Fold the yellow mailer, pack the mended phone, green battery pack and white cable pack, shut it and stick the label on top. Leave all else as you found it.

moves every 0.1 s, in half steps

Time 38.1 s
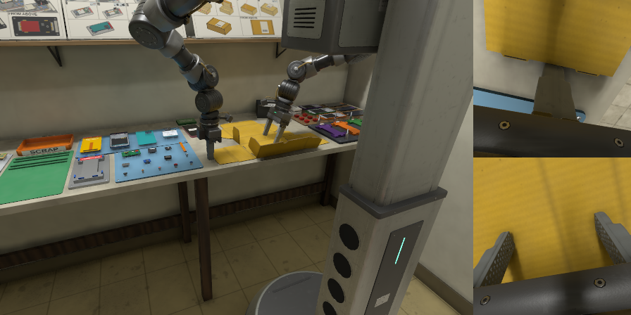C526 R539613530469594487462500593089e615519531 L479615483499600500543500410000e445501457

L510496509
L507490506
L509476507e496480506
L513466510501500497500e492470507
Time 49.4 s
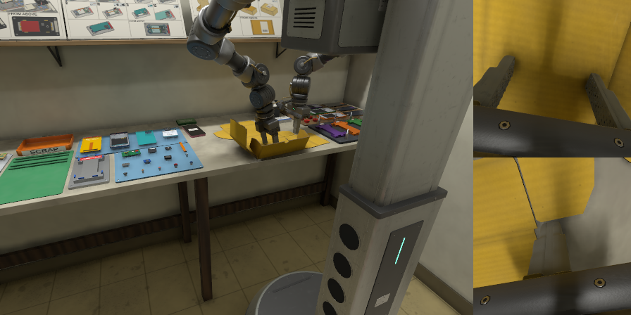C526 R572614552500600500455500589000e620511537 L538614510521597510543500410080e479511478

R496510500
R490504497
R488502496
R488502498
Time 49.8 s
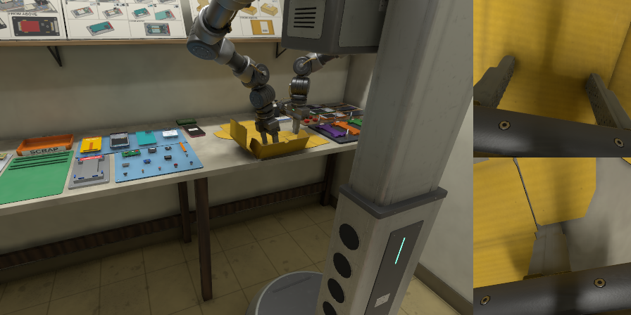C526 R571615551500600500455500589000e619511536 L538614510521597510543500410080e479511478

R488498498
R488492496
R488480496
R484470493
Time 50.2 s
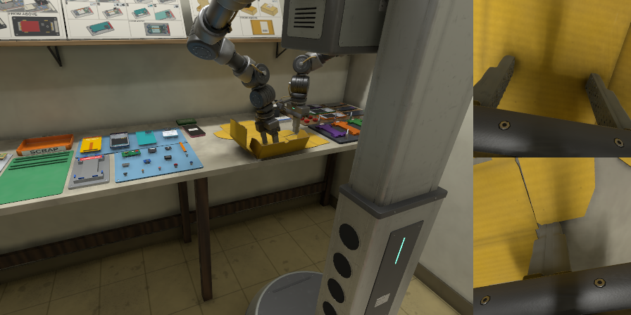C526 R571612551501600500455500589000e619511537 L538614510521597510543500410080e479511478

R477460492
R471454488497500503500
R461454483493500514500e512476514
R452462478488500524500
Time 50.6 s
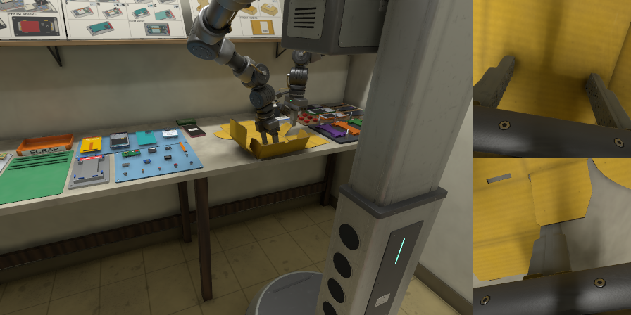C526 R566603548496600498455500589000e620506539 L538614510521597510543500410080e479511478

R447474474484498530500
R441484472483498533500
R436500470482500535500
R436516470480502536500
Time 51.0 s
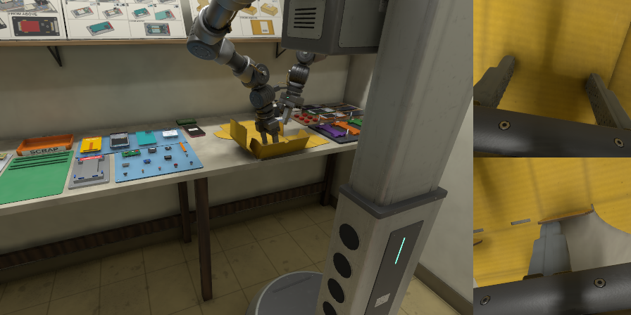C526 R554601542474596487455500589000e625508539 L538614510521597510543500410080e479511478

R439530473480500536500
R445538477482500535500
R460546481489500526500
R474548489
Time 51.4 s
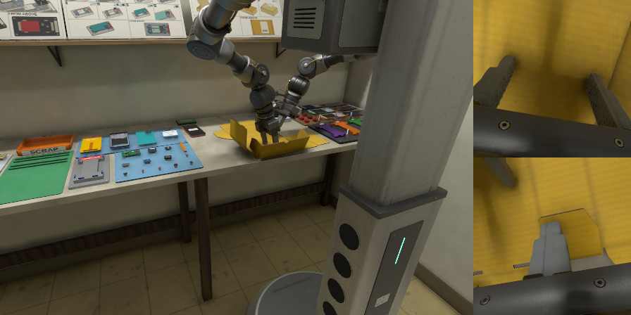C526 R545609538455586477455500589000e626517535 L538614510521597510543500410080e479511478

R485536495
R496518501
R512484508502500495500
R528458517504500490500
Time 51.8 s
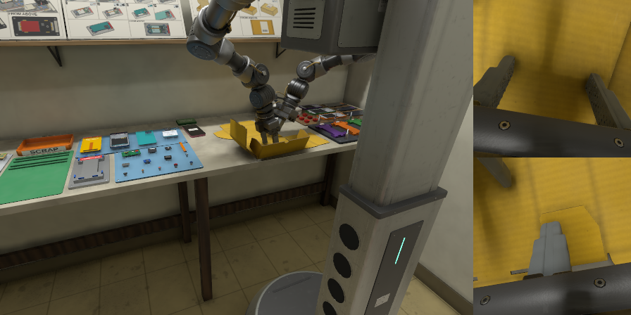C526 R545609538457587478455500589000e624519533 L538614510522597510543500410080e479511478

R538454524508500482500
R541470522510500477500
R539480523513500473500e495460519
R544484523513500473500
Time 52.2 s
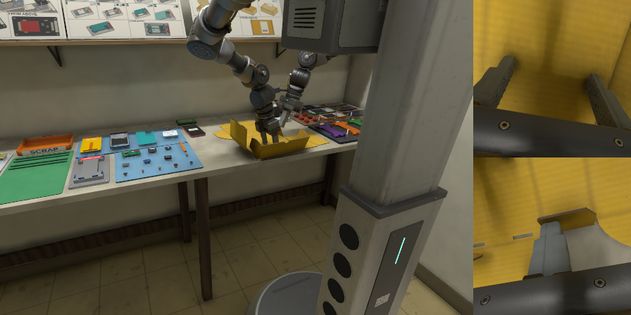C526 R553603542470594486455500589000e627511538 L538614510521597510543500410080e479511478

R569490522512500476500
R601504516509500479500
R623514511508500482500
R625518506508500482500
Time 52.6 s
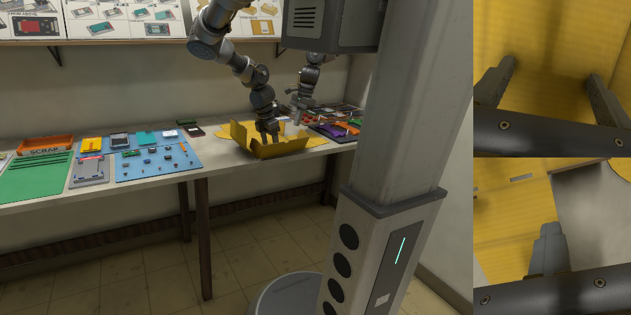C526 R573603545484598492455500589000e635507540 L538614510521597510543500410080e479511478

R623524500508500482500
R617530496508500482500e565496496
R602542487508500482500
R587552480508500482500
